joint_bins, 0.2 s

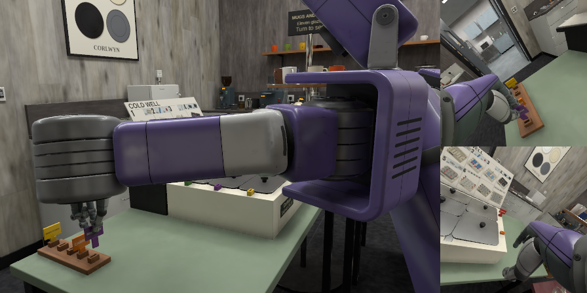R joints 138 102 -92 128 72 -65 34, 434 -401 243, 17 -2 -99, 98 -9 17, 32, tips 16 15 124, 15 80 125, 6 44 75, -10 40 66. L joints 120 69 -104 104 44 -58 74, 581 373 101, 11 4 -99, -92 -37 -12, 0, tips 14 -38 124, 24 -50 126, 6 -53 125, -10 -40 62. Torso joints 392. Base. Camera -158 569 426, 77 -61 -19, -63 -78 -2

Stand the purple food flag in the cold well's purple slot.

128 128 128 128 128 128 128 85 128 128 128 128 128 128 128 128 128 128 128 128 134 121 134 142 140 106 136 1 128 128 128 128 128 128 128 128 128 128 128 127 128 128 128 128
